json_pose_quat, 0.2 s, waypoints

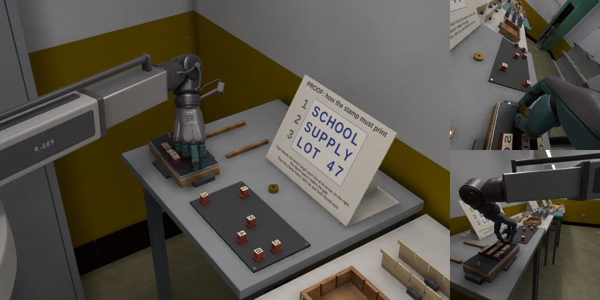R 615 194 53, 0 0 -100, -32 -95 0, 20, tips 17 31 120, 24 62 122, 7 71 123, -8 28 69, -16 30 59. Base. Camera 175 -1033 963, 32 76 -56, 91 -41 -4
{"arm": {"position": [0.615, 0.194, 0.053], "rotation": [0.001, 0.986, -0.165, 0.001], "gripper": 0.020, "thumb": [0.017, 0.031, 0.120], "index": [0.024, 0.062, 0.122], "middle": [0.007, 0.071, 0.123], "ring": [-0.008, 0.028, 0.069], "little": [-0.016, 0.030, 0.059]}, "base": [0.000, 0.000, 0.000]}

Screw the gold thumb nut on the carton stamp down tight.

{"arm": {"position": [0.613, 0.194, 0.054], "rotation": [0.000, 0.987, -0.162, -0.001], "gripper": 0.034, "thumb": [0.016, 0.024, 0.121], "index": [0.024, 0.074, 0.123], "middle": [0.006, 0.073, 0.123], "ring": [-0.009, 0.030, 0.074], "little": [-0.016, 0.030, 0.064]}}
